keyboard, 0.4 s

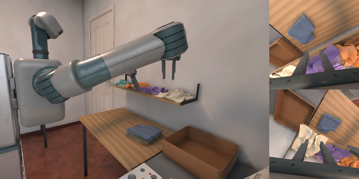R 221 69 840, 15 94 30, -90 0 44, 45. L 33 186 1052, 43 90 13, -27 -1 96, 41. Base. Camera 564, 1 19 98, 100 -4 0

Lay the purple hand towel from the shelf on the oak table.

R> a11 f7 w34 q14 L> a6 r17 w7 e14 j1 z3
